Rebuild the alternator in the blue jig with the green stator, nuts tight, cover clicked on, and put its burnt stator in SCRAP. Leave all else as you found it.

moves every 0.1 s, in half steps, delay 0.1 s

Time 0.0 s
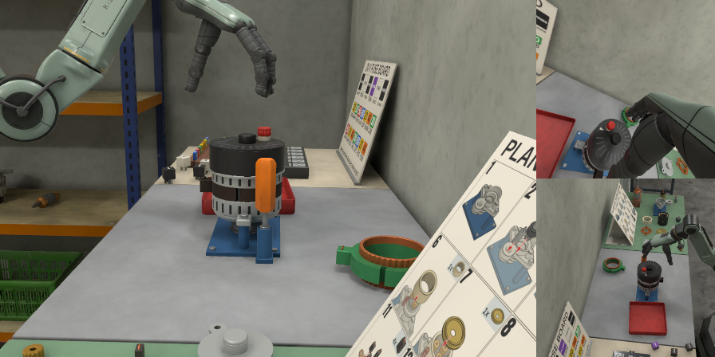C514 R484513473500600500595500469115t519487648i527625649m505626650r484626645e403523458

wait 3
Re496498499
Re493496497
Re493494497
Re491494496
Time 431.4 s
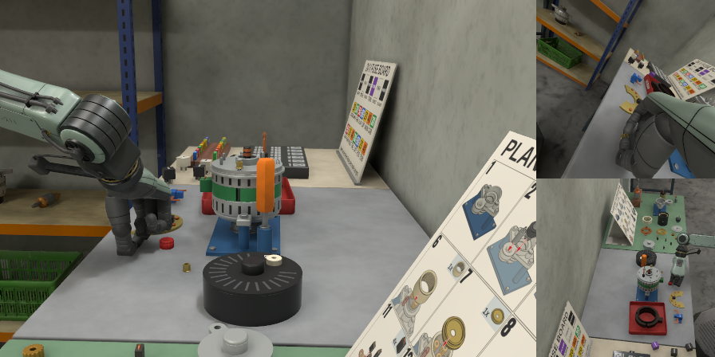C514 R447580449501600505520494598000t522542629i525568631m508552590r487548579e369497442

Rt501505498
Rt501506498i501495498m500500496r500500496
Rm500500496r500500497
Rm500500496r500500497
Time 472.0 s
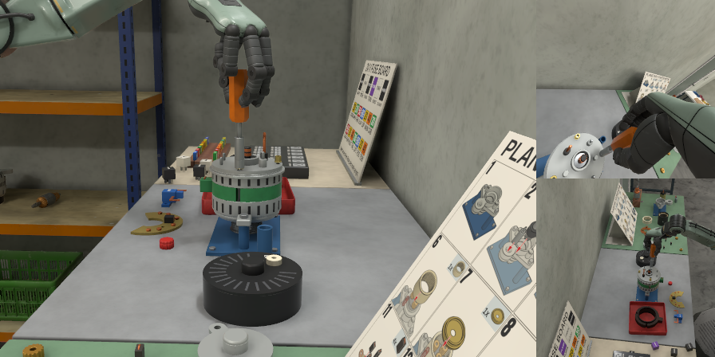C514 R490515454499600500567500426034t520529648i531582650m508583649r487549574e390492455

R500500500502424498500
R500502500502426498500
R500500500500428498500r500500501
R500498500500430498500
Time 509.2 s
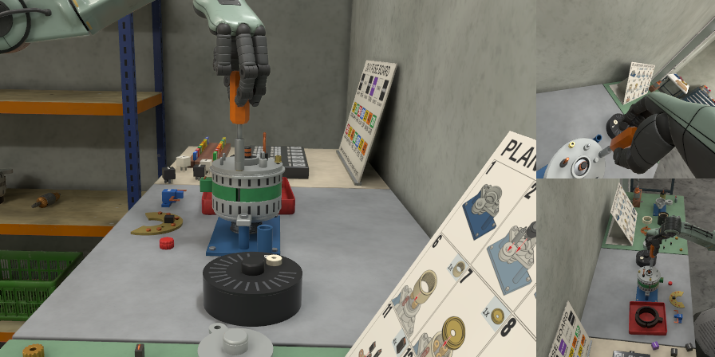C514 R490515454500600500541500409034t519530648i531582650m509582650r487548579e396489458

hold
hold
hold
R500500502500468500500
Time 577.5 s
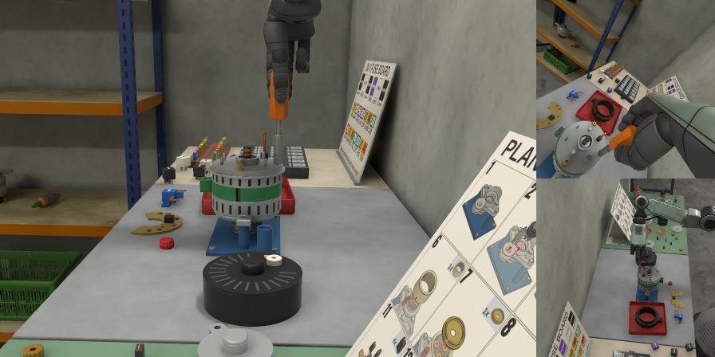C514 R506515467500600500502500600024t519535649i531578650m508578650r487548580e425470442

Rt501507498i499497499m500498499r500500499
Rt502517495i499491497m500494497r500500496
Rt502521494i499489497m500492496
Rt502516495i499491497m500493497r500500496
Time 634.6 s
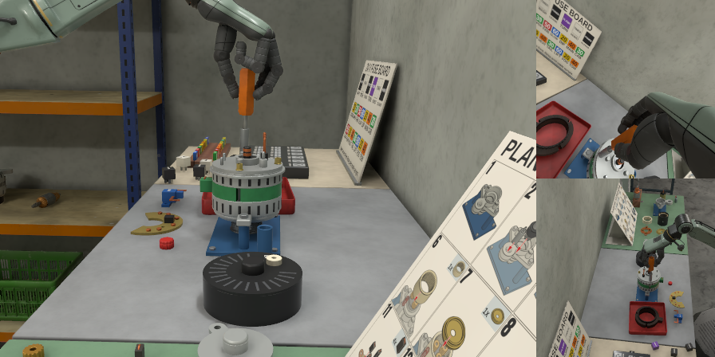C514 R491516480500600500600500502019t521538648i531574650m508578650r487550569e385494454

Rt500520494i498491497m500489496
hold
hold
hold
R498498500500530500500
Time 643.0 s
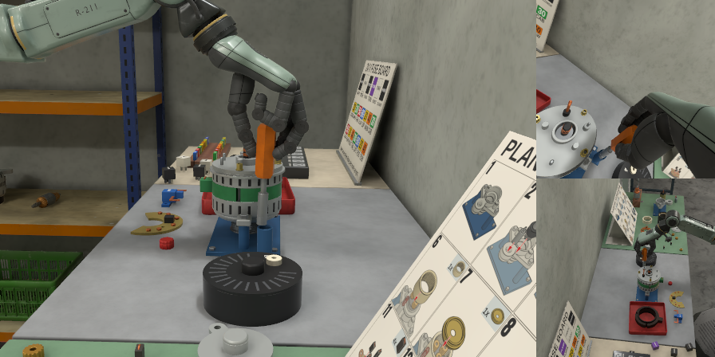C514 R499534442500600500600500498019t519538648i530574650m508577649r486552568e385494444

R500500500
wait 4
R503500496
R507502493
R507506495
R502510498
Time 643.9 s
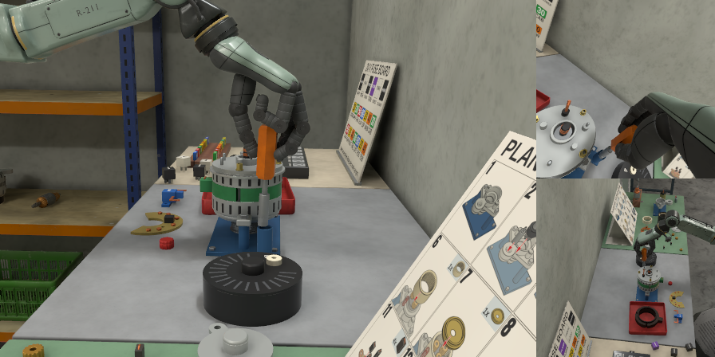C514 R500534441500600500600500498019t519538648i530574650m508577649r486552568e386494444

R500512500
R498510500
hold
hold
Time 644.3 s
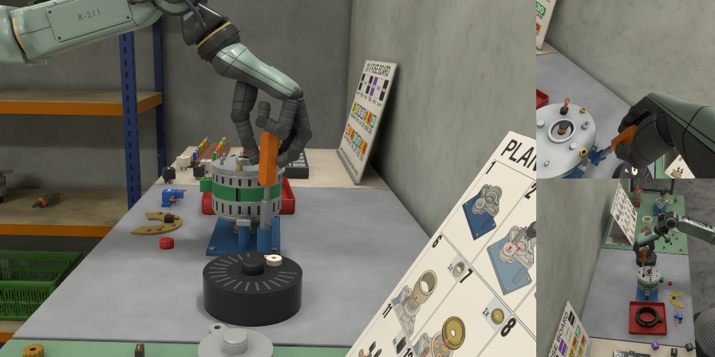C514 R500537441500600500600500498019t519538648i530574650m508577649r486552568e386494444

R500500500
hold
hold
hold
R500510500
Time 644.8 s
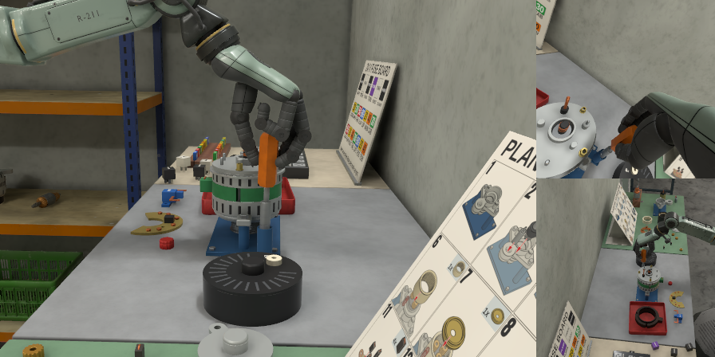C514 R500537441500600500600500498019t519538648i530574650m508577649r486552568e385494444

R500522500
R500534500
R500538500
R500530500
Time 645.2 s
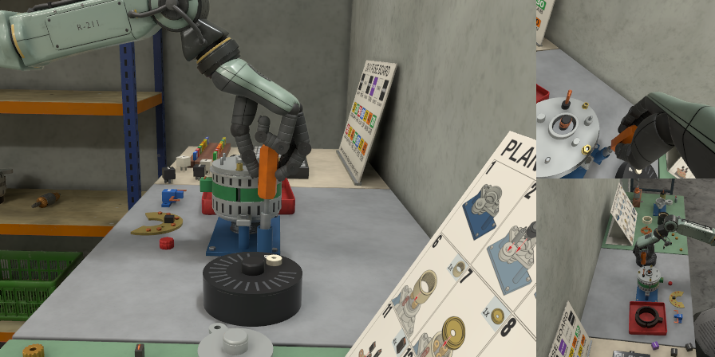C514 R500543441500600500600500498019t519538648i530574650m508577649r486552568e385494444

R498524502
hold
R502504500
hold
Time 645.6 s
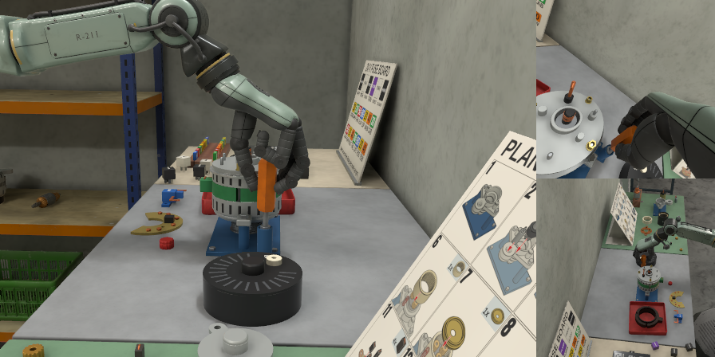C514 R500547441500600500600500498019t519537648i530574650m508577649r486552568e384494444

hold
Rt500511497i500495499m500494498
Rt500499500i500499500m500499500
Ri500501500m500501500
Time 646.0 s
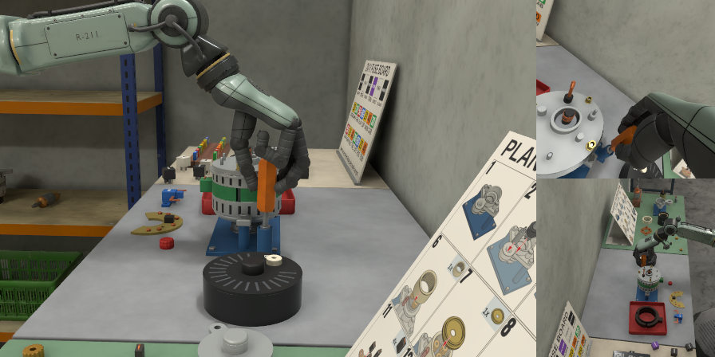C514 R500547441500600500600500498020t519537648i531574650m508577649r486552568e384494444

hold
Rt500501500i500501500m500501500
Rt500500499i500502500m500501500
Rt500496500i499506500m500505500r500500501
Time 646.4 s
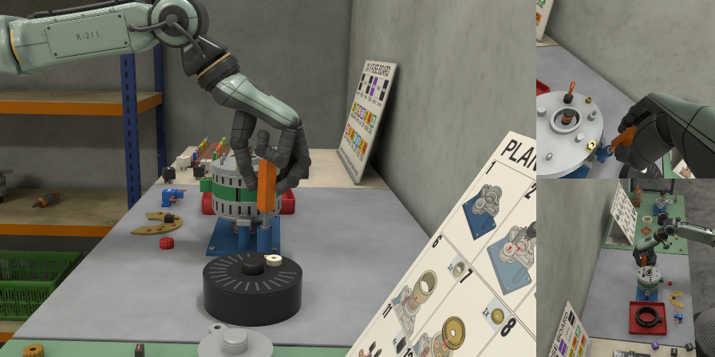C514 R500547441500600500600500498023t519535649i531575650m508578649r486552568e385494444

Rt500491500i500510500m500509500r500498505
Rm500507500r501497508
Rm500503500r501498508
Rt501499500r500499506
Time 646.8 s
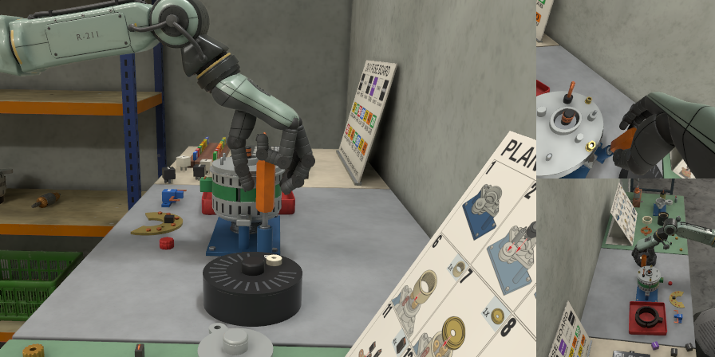C514 R500547441500600500600500498040t519527648i530585650m508586649r486549574e385494444

hold
R500494500r500500502
R500484500
R500466500
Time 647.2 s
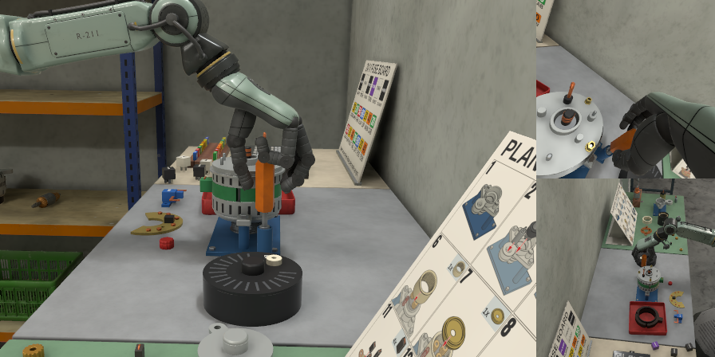C514 R500546441500600500600500498041t520526648i531585650m508586649r486548579e385494444

R500448500
R500442500
R498446500
R491456502
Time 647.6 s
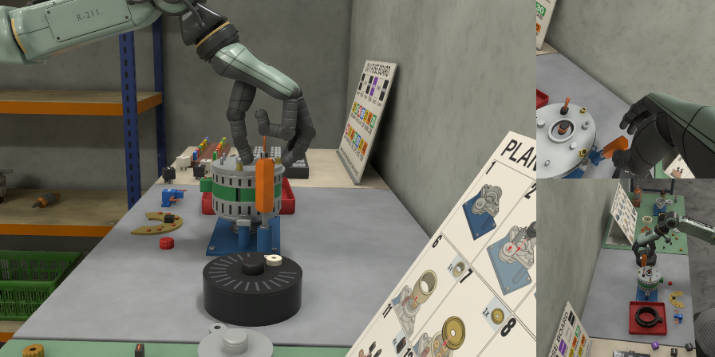C514 R500535441500600500600500498041t520526648i531585650m508586649r487549579e385494444

R480464506
R476474508
R482482507
R489490504
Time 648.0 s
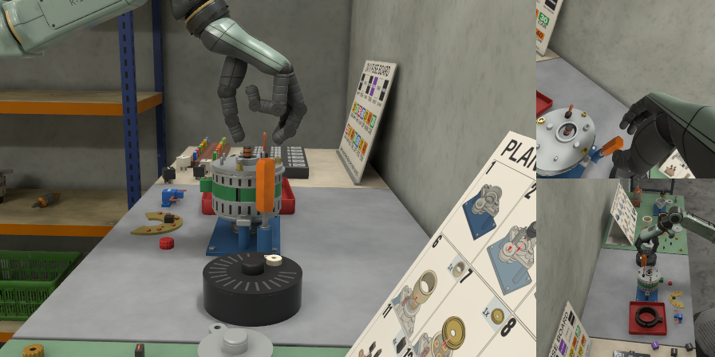C514 R496528442500600500600500498041t520526648i531585650m508586649r487549579e384494444

hold
hold
hold
hold
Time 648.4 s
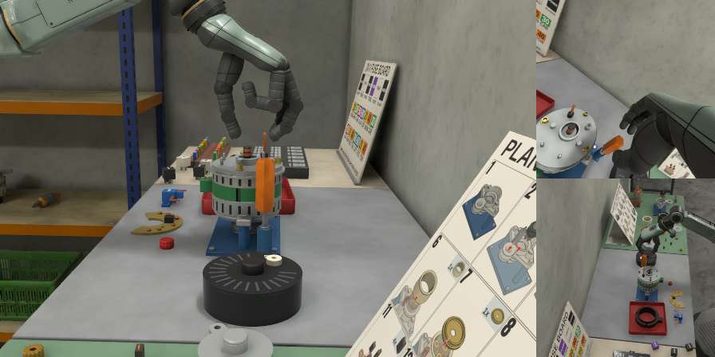C514 R496527442500600500600500498041t520526648i531585650m508586649r487549579e383494444

hold
hold
Ri500501500
Rt500495502i499507502m499494497
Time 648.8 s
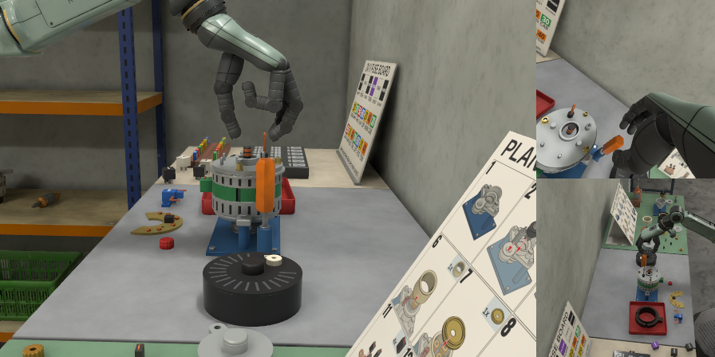C514 R496527442500600500600500498041t520526648i531586650m508586649r487549579e383494444

Rt500483503i496520503m498477482
Rt500471501i494527501m499471463
Rt500469497i494529496m501478454
Rt500478496i493519495m502490463
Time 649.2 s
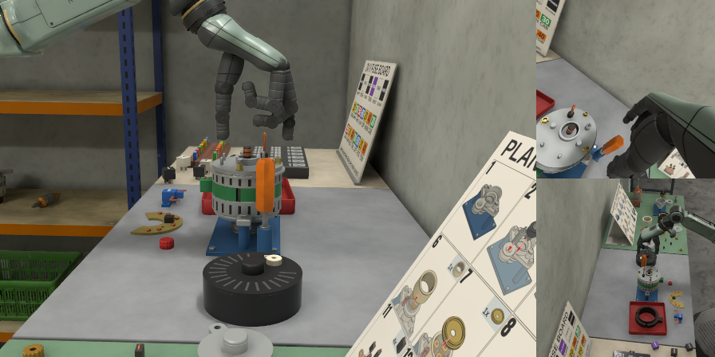C514 R496527442500600500600500498063t519503651i526611652m507558619r487549579e383494444

Ri495510497m501496484
Rt500496499m500498492
Rm500500496
hold
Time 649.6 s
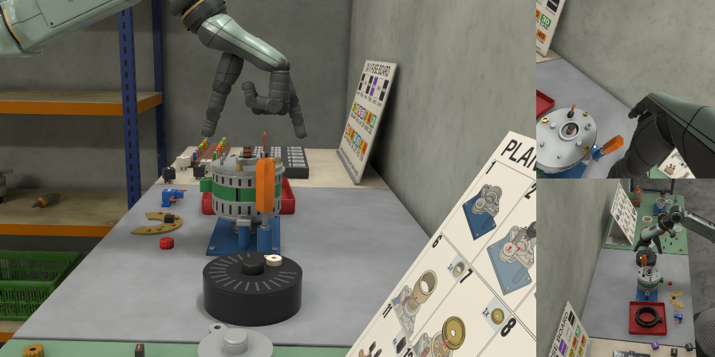C514 R496527442500600500600500498083t519487647i520626648m508552592r487549579e383494444

R497500504t500502501i499492502
R488498512t500505502i500489502
R471498525t500508501i500488501
R448500547500502498500t500510501i500490500
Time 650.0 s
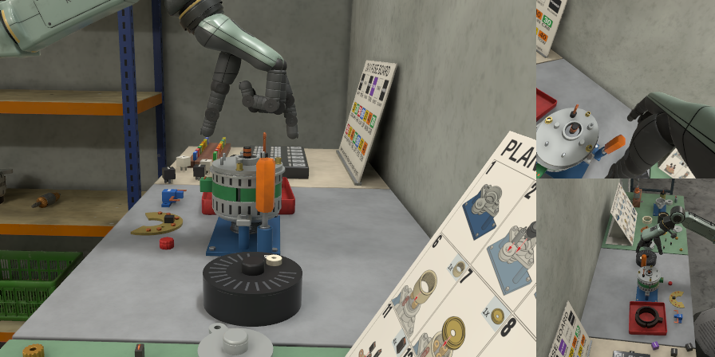C514 R494527444500600500600500498074t519491649i519616650m508553590r487549579e382495445

R429502564499502496500t500510500i500490500
R419500572t500510500i500490500
R419504574500500498500t500510500i500490500
R423522571500502498500t500510500i500490500
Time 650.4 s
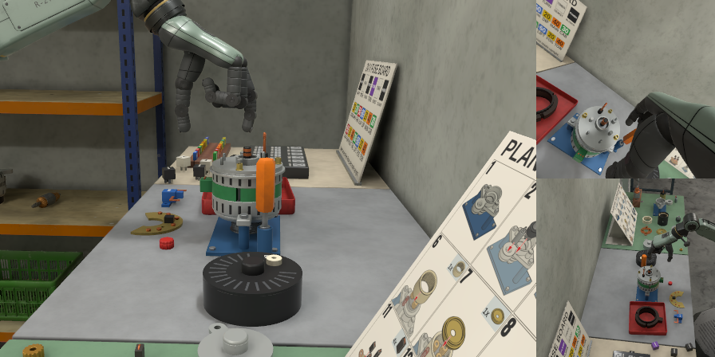C514 R478527458503600499600497497054t520504649i519602650m508553590r487549579e367498447

R429544564t500510500i500489500
R441568552502500498500t500509500i500489500
R453586542502502498500t500509500i500489500
R461596535500502498500t500510500i501489500
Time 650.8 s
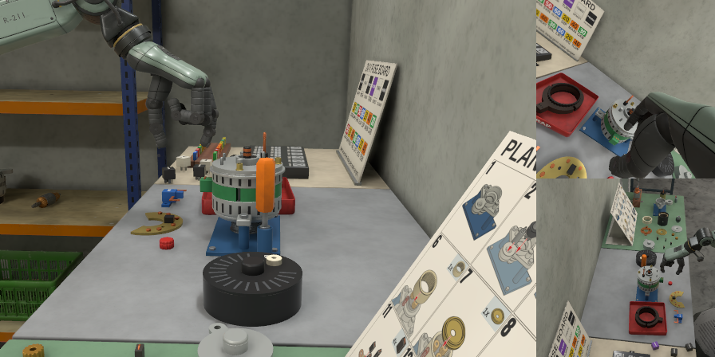C514 R464538471504600499600496495035t520516649i520588650m508552590r487549579e351498445

R466596530501500496500t500510500i501494500
R471586525t500510500i500496500
R476570520t500500499i500497500
R485548515500500498500t501506498i501491498m500500498r500500499
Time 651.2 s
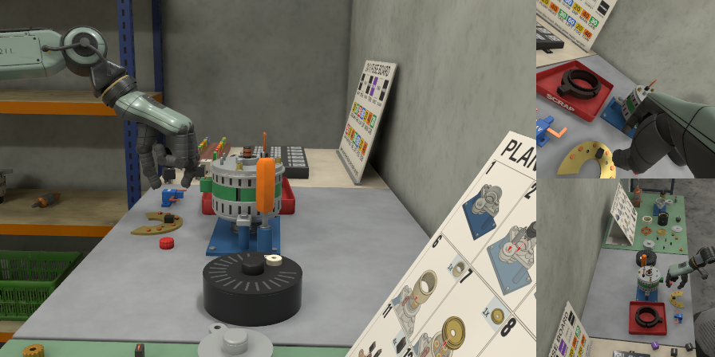C514 R457558477506600499600494495019t519528649i520580650m508552590r487549579e344498442

R490530508t500502500i500499500m499500500r500500501
R495512503t500503500i500502500m500500501r500500501
Rt499502501m500500501
R500500500t500506499i500495499m500500499r500500499
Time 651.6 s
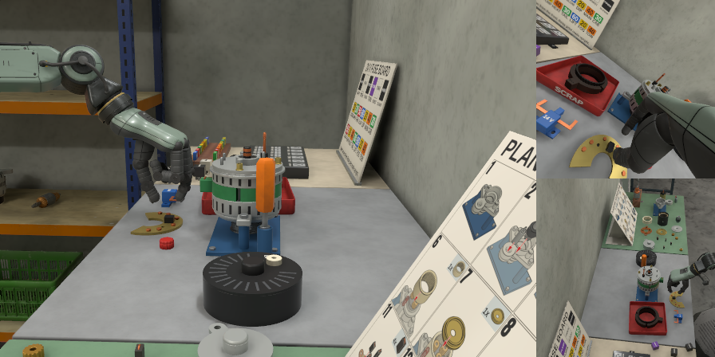C514 R455563479507600499600493495016t520530648i521578650m508552590r487549580e343497441

Rt501513497i502487496m500499496r500500496
Rt500501500i500501500m499500500r500499500
Ri499508501m500500502r500500502
Rr500500502
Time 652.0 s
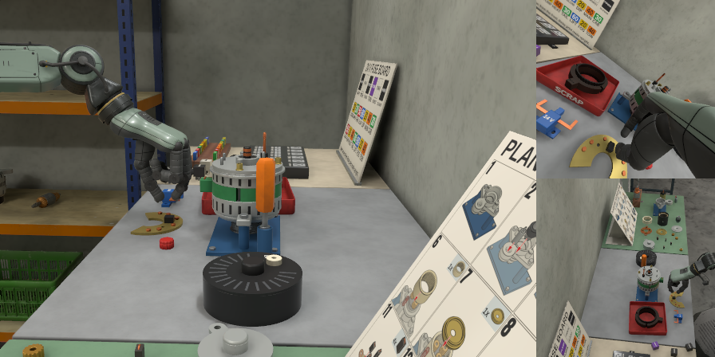C514 R455564479507600499600493495007t520537648i522573649m507552588r487548578e343497441

Ri499504501
hold
hold
R500512502
R501524504
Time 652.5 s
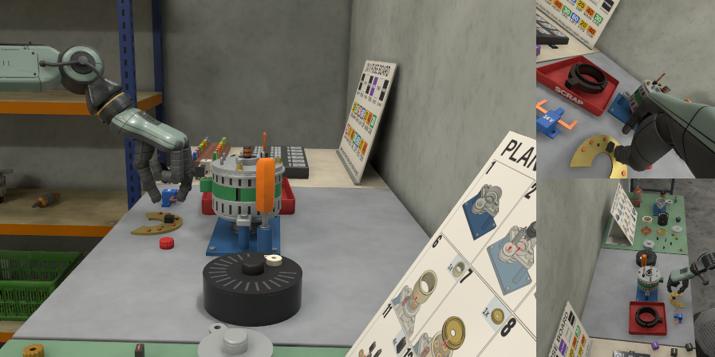C514 R455563479507600499600493495013t519534648i520580650m508552590r487548580e343497441

R501528504
R502528502500498500500
R502524502
R500520502
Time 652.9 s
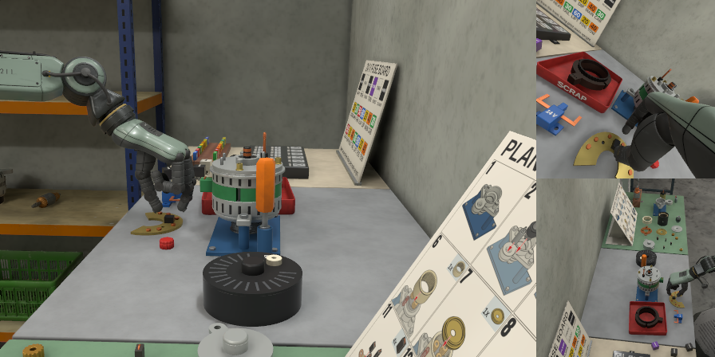C514 R455569480507600499600493495013t519534648i520580650m508552590r487548580e344498442

R500516500
R500514500
hold
R500502500
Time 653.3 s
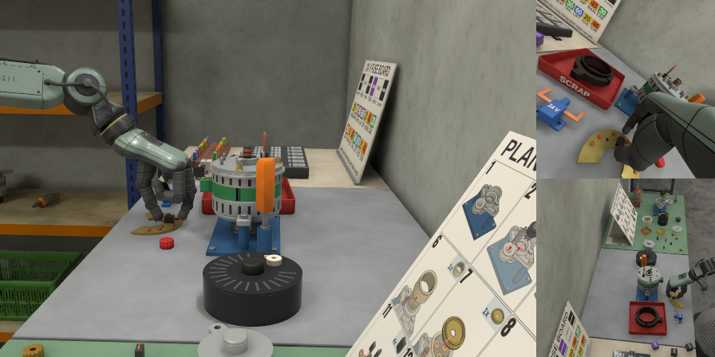C514 R455573480507600500600493496013t519534648i520580650m508552590r487548580e345498442

hold
Rt500504500i500497500
Rt500505500i501493500
Rt500505500i500495500
Rt500504500i500495500
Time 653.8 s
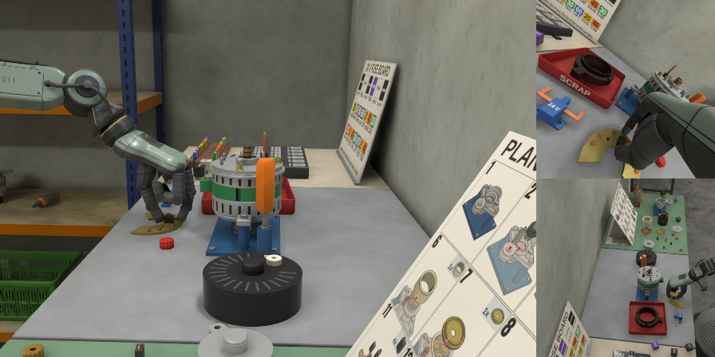C514 R455573480507600500600493496009t519536649i521577650m508552590r487548580e345498442

Rt500504500i500495500
Rt500499500i500498500
Rt501508498i502491497m500500498r500500499
Rt502518494i503483493m500499496r500500496
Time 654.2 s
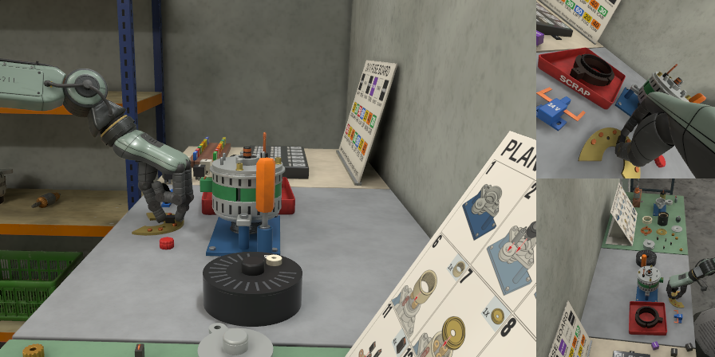C514 R455573480507600500600493496005t519539649i521573651m508552590r487548580e345498442

Rt503525491i504477491
Rm500500496r500500496
Rt503524491m500500496r500500497
Ri504477491m500500496r500500497
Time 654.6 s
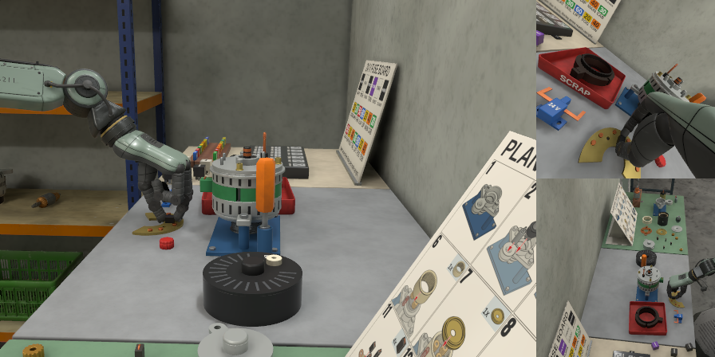C514 R455574480507600499600493496002t520541648i522571650m508552586r487548575e345498442

Rm500500496r500501497
hold
Rm500500496r500501497
R500492500
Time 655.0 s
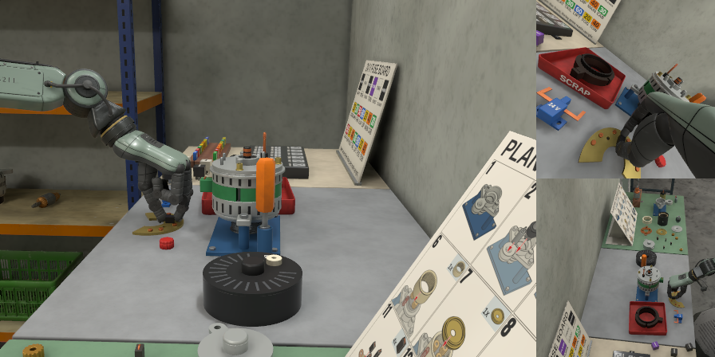C514 R455574480507600499600493496002t520541648i521571650m508552581r487549572e345498442

R502480498m500501497r500501497
R509460498
R517434495
R522416494m500501499r500502499
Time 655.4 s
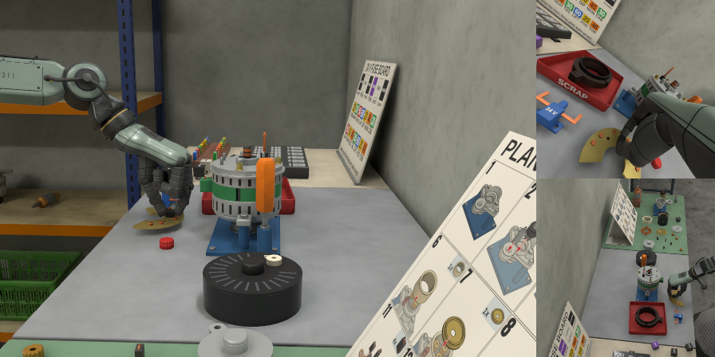C514 R456569480507600500600493496002t520541648i521571650m508553577r487550568e345498442

R526406493
R528402493
R528402491
R528404493
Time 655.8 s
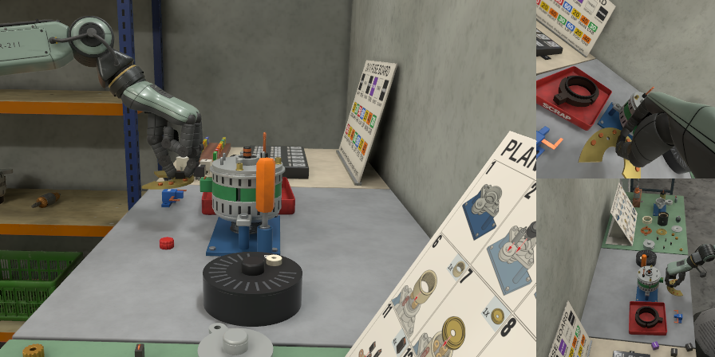C514 R462549478507600500600493495003t520541648i521571650m508554576r486552567e347498443

R528404493500502500500
R530414492
R535432488
R550456485
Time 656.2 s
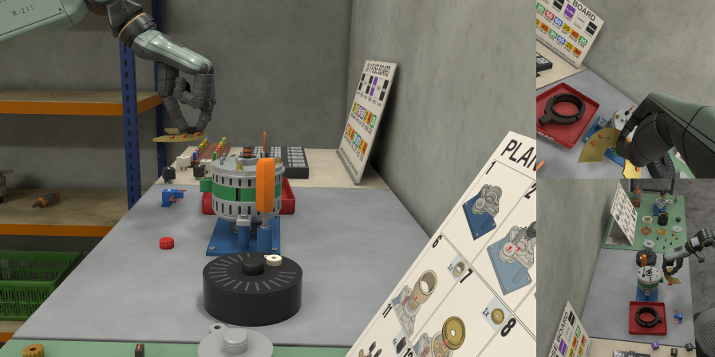C514 R468528476507600500600493495003t519541648i521571650m508554576r486552567e355498447

R571482481
R588500476
R595508473
R588510474
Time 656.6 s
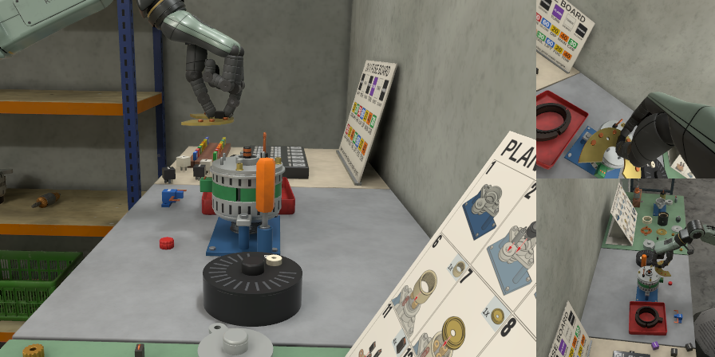C514 R482523472507600500600493495003t519541648i521571650m508554576r486552567e369497450

R574510477
R554506484
R534504490
R517502495
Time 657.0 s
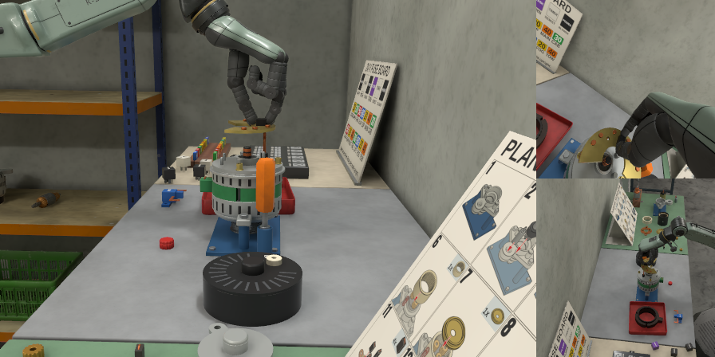C514 R499525467506600500600494495003t519541648i521571650m508554576r486552567e383494451

hold
hold
hold
hold
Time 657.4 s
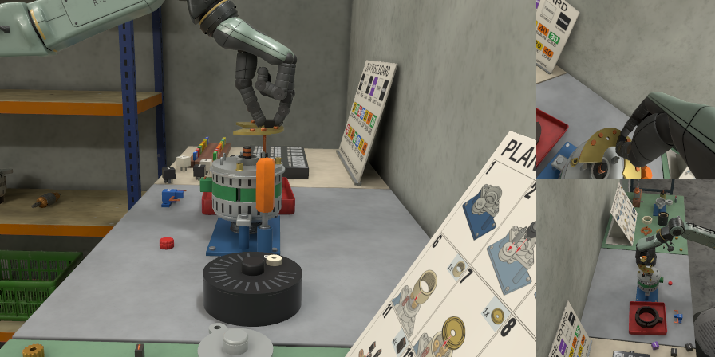C514 R501526466507600500600493495003t519541648i521571650m508554576r486552567e385494451

hold
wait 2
R500504500500506502500
R500510498500508502500
R500510500500506502500
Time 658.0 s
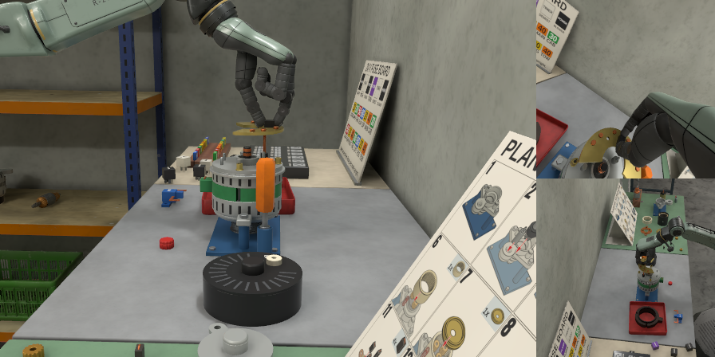C514 R501526466507600499600493493003t519541648i521571650m508554576r486552567e385494451

R498510500
R498508500
R498506500
R500502500
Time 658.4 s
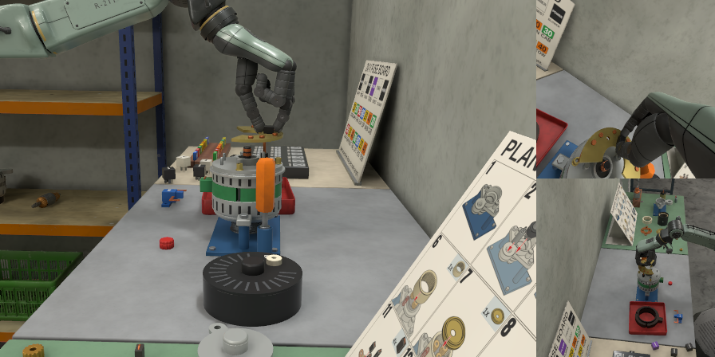C514 R501529466506600499599494490003t519541648i522571650m508554576r486552567e385494451

hold
hold
Rt505524492
hold
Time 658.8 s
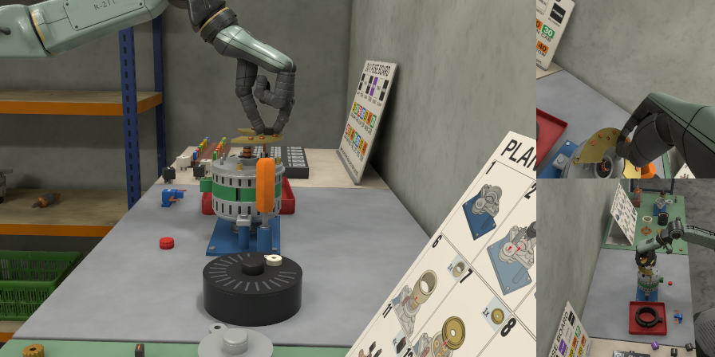C514 R501529466506600499599494490003t519541648i522571650m508554576r486552567e385494451

hold
hold
hold
hold
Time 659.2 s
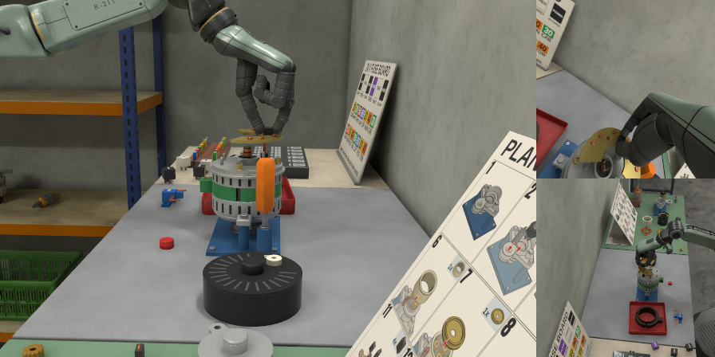C514 R501529466506600499599494490003t520541648i522571650m508554576r486552567e385494451

R500508500
R500516500t504524491i504478491
R500522500
R500520500
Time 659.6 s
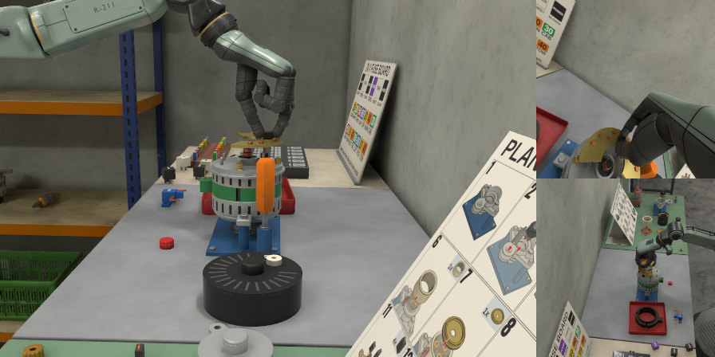C514 R501531466506600499599494490003t520541648i522571650m508554576r486552567e384494451

R500516500
R500510500
R500506500
R500506500
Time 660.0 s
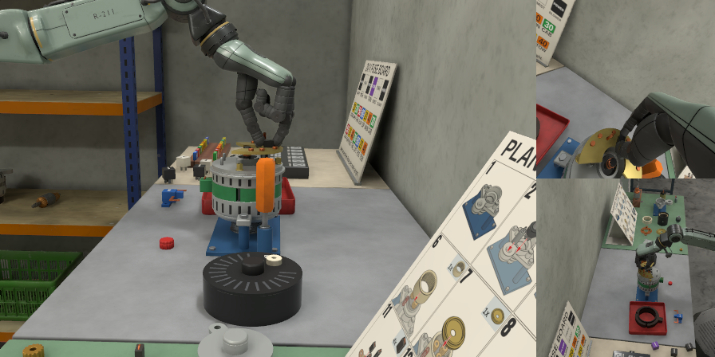C514 R501534466506600499599494490003t520541648i523571650m508554576r486552567e384494451

hold
hold
hold
hold
